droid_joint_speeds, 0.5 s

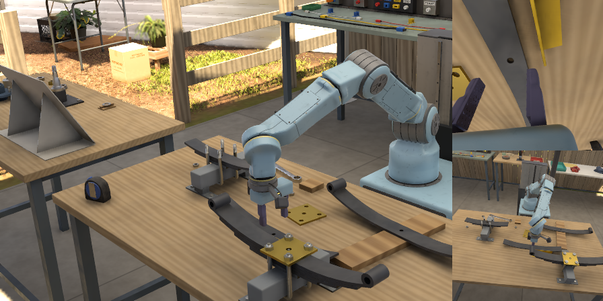R joints -16 50 -27 71 3 75 60, 689 25 56, 1 0 -100, 100 -5 1, 57. Torso joints 475. Camera 1645 1115 824, -57 -73 -37, -77 64 -7

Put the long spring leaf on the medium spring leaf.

[0.00, 0.01, 0.00, 0.00, 0.01, -0.01, 0.01, 0.21, 0.000]
